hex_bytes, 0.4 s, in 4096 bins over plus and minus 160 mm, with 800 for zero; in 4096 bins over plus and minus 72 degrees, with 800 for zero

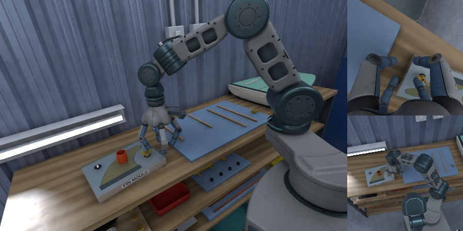R -81 383 566, -1 100 0, -96 -1 -27, 66, tips 0 -40 157, 40 0 157, 0 46 159, -39 0 158. Base. Camera 445, -4 43 90, 100 10 0

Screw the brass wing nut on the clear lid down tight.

9539A580A800800800A1F8008008008008008008007DA7EF8008008008028007FE
